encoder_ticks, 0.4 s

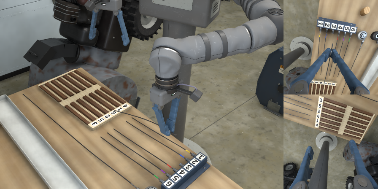R joints 90 37 -75 123 -127 128 -147, 399 -115 1053, 0 0 -100, 14 -99 0, 124. L joints 88 36 -94 81 119 -106 153, 614 233 926, 2 7 -100, 96 -28 0, 1. Camera 1296 519 1593, -71 -39 -59, -49 87 0
3076,2467,1193,3444,599,3509,372,124,3050,2455,983,2975,3399,845,3790,1

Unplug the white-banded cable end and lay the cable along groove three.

3076,2467,1193,3444,599,3508,372,124,3058,2350,970,2931,3410,848,3849,0
